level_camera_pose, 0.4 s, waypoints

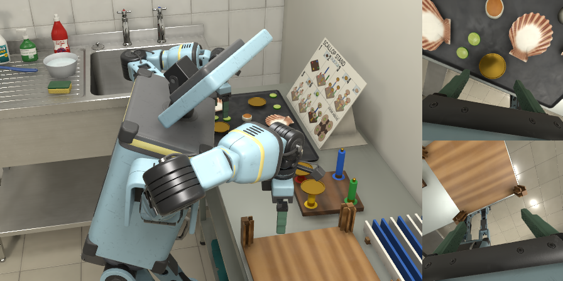R 152 902 1043, 0 100 0, -2 0 -100, 110. L 18 1089 1865, 1 100 0, 41 -1 -91, 89. Base. Camera 2092, -1 55 83, 100 1 0
R538725511500600500498500400110 L504772716501600500541499409089 B500500500

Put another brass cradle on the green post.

L504792716500600499541499409089
